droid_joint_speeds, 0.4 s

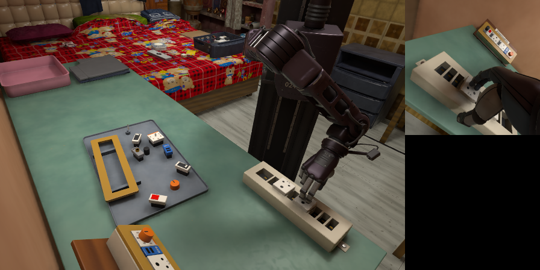R joints 108 -8 -125 102 77 -81 146, 445 65 62, 2 0 -100, 81 -58 2, 54, tips 12 6 104, 20 73 105, 5 73 104, -8 34 55, -18 33 49. Torso joints 587. Base. Camera 976 -116 568, -79 -20 -58, -27 96 4

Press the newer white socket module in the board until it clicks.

[0.03, 0.02, 0.03, 0.03, 0.02, -0.02, -0.02, 0.32, 0.000, 0.000, 0.000, -0.003, -0.001, 0.001, 0.000, 0.000, 0.000, 0.000, 0.000, 0.000, 0.000, 0.000, 0.000, -0.001, 0.000, 0.000, 0.000]
